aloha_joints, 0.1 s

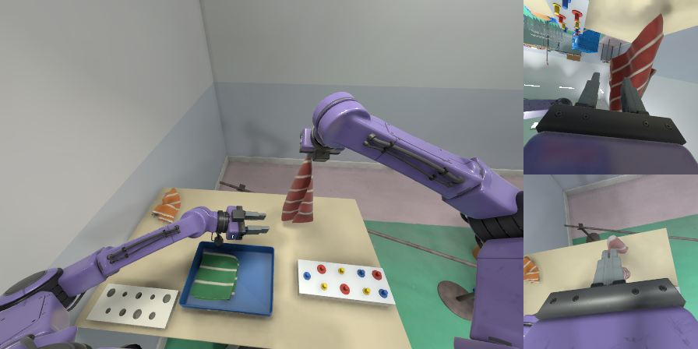R joints 100 40 106 110 -73 -117 -73, 554 -121 1227, 62 -2 -79, -4 -100 0, 2. L joints 36 56 122 122 -72 -32 -35, 440 16 1014, 23 -91 -34, 97 24 -1, 39. Torso joints 817. Base. Head 3 44. Camera 132 4 1537, 72 4 -70, 5 -100 0
[0.634, 0.986, 2.121, 2.128, -1.259, -0.562, -0.617, 0.42, 1.739, 0.697, 1.848, 1.912, -1.268, -2.041, -1.281, 0.02, 0.817, 0.000, 0.000, 0.000, 0.053, 0.769]

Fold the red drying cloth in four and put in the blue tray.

[0.634, 0.986, 2.121, 2.128, -1.259, -0.562, -0.617, 0.42, 1.738, 0.697, 1.848, 1.912, -1.268, -2.040, -1.283, 0.00, 0.817, 0.000, 0.000, -0.001, 0.054, 0.769]
